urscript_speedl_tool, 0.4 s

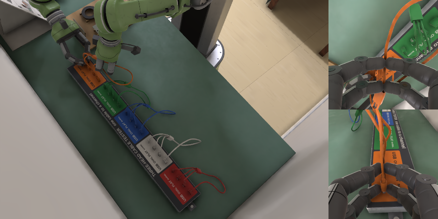R -225 923 535, 55 47 -69, -78 0 -62, 0, tips 18 -6 146, 18 7 146, -18 11 148, -18 -10 148. L -131 853 486, -15 99 3, -19 0 -98, 0, tips 18 9 132, 18 -5 132, -18 -6 132, -18 7 132. Base. Camera 980, 6 93 36, 100 -6 0

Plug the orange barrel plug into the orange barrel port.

speedl(in_tool([-0.002, -0.001, 0.000, 0.00, 0.00, 0.00]), a=5) # right
rq_move(255) # right
set_thumb([0.000, 0.000, 0.000]) # right
set_index([0.000, 0.000, 0.000]) # right
set_middle([0.000, 0.018, -0.001]) # right
set_ring([0.000, -0.025, 0.001]) # right
speedl(in_tool([0.000, 0.000, 0.000, 0.00, 0.00, 0.00]), a=5) # left
rq_move(255) # left
set_thumb([0.000, 0.000, 0.000]) # left
set_index([0.000, 0.000, 0.000]) # left
set_middle([0.000, 0.000, 0.000]) # left
set_ring([0.000, 0.000, 0.000]) # left
set_base([0.000, 0.000, 0.000])
